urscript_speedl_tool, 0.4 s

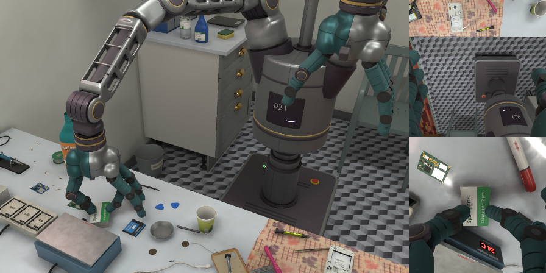R -313 821 846, -2 100 -2, 99 2 16, 27, tips 0 -29 232, 37 125 232, 0 26 234, -37 125 232. L 329 436 802, 0 100 0, -89 0 45, 202, tips 0 120 232, 37 -117 234, 0 -117 234, -37 -117 234. Camera 873, 1 55 84, 100 -1 0

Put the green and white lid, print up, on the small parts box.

speedl(in_tool([0.004, 0.003, 0.000, -0.04, 0.02, -0.01]), a=5) # right
rq_move(239) # right
set_thumb([0.000, 0.000, 0.000]) # right
set_index([0.000, 0.000, 0.000]) # right
set_middle([0.000, 0.000, 0.000]) # right
set_ring([0.000, 0.000, 0.000]) # right
speedl(in_tool([0.000, 0.000, 0.000, 0.00, 0.00, 0.00]), a=5) # left
rq_move(0) # left
set_thumb([0.000, 0.000, 0.000]) # left
set_index([0.000, 0.000, 0.000]) # left
set_middle([0.000, 0.000, 0.000]) # left
set_ring([0.000, 0.000, 0.000]) # left
